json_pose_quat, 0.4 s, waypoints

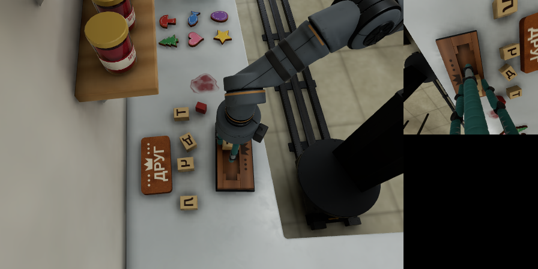R 630 -164 64, 2 -1 -100, 100 6 2, 56. Base. Camera 824 82 839, -16 -38 -91, -90 44 -2
{"arm": {"position": [0.630, -0.164, 0.064], "rotation": [0.009, 0.686, 0.728, 0.002], "gripper": 0.056}, "base": [0.000, 0.000, 0.000]}

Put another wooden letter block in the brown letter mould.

{"arm": {"position": [0.628, -0.166, 0.056], "rotation": [0.004, 0.689, 0.725, 0.003], "gripper": 0.044}}
